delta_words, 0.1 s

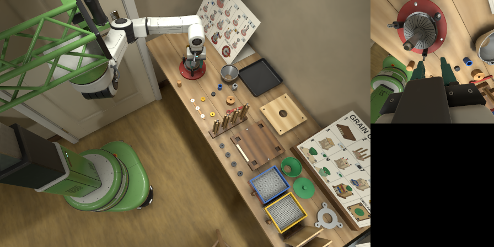R 15 1078 762, 0 100 0, 100 0 1, 40. Base. Camera 1203, -4 93 37, 100 4 0

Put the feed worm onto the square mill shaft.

R right 59 up 2 near 22 ccw 3 open 7 B500500500
